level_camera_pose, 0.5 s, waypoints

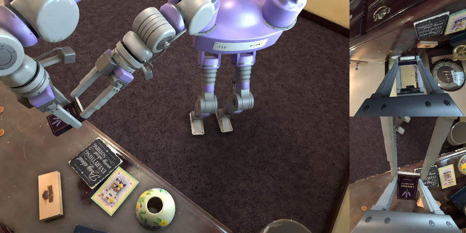R -231 499 280, 15 99 8, 52 -1 -85, 54. L -202 476 297, -72 53 -44, 52 0 -85, 54. Camera 616, 3 87 49, 100 -4 0
R442625320515599508552499415054 L449619324428553456552500415054

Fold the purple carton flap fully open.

R442625320515599509553499415050 L450619324428553456552499415066
